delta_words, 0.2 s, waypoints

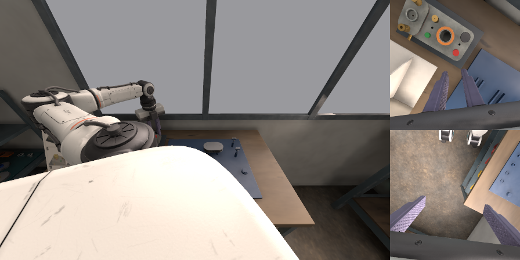R 347 165 46, 0 100 0, -34 0 94, 128. L -217 465 557, -1 100 0, 77 0 63, 28. Base. Head 70 38. Camera 588, 0 61 79, 100 0 0

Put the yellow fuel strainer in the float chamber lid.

R right 0 L right 50 down 5 near 10 ccw 9 B500500500 E500500
